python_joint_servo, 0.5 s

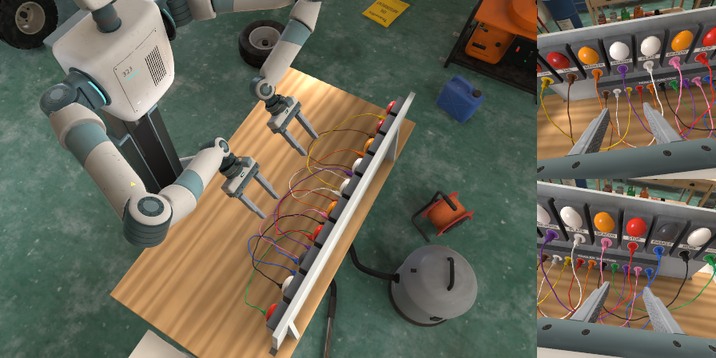R joints 95 23 -120 126 -148 82 -62, 617 -84 249, 70 0 -71, 0 -100 0, 70. L joints 98 38 -126 131 -153 75 -66, 615 184 257, 71 0 -70, 0 -100 0, 70. Torso joints 875. Base. Camera 911 -521 1446, -26 38 -89, 85 53 -2
right.servo_j([1.650, 0.407, -2.100, 2.194, -2.580, 1.427, -1.083])
right.gripper.move(0.070)
left.servo_j([1.718, 0.656, -2.196, 2.291, -2.676, 1.311, -1.160])
left.gripper.move(0.070)
torso.move(0.875)
base.move(0.000, 0.000, 0.000)

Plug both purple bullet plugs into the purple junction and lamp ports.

right.servo_j([1.665, 0.405, -2.089, 2.224, -2.555, 1.454, -1.075])
left.servo_j([1.716, 0.659, -2.197, 2.316, -2.678, 1.332, -1.150])
